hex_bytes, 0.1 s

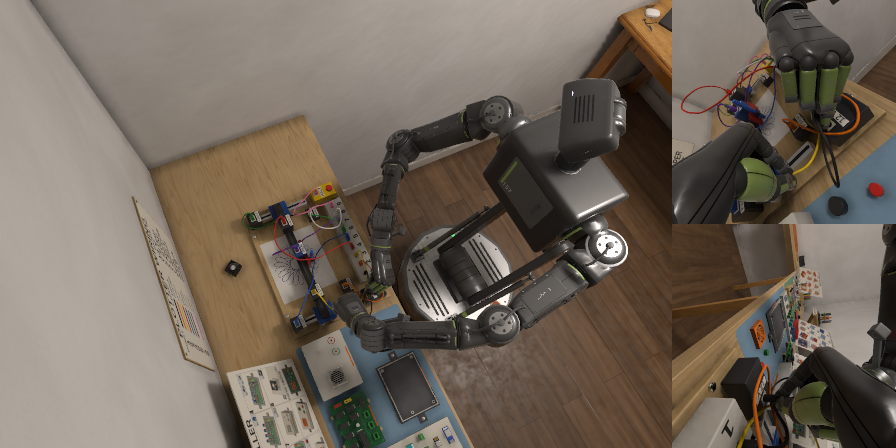R 141 1354 343, -51 72 -47, 53 -17 -83, 0, tips 12 44 124, 16 54 126, 6 45 63, -10 43 56, -22 42 51. L 79 1344 276, -14 99 -5, 34 0 -94, 0, tips 15 -40 125, 17 -51 125, 6 -44 64, -10 -42 57, -21 -41 52. Base. Camera 1424, 3 92 38, 100 -3 0

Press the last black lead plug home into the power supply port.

7F280B7EE800800800FFF7FF7948097F286E80A80080081F8007F88288007FF81A8097FE800800800800FFF7FA8678067ED79380780080D82880080081580080181A800800800
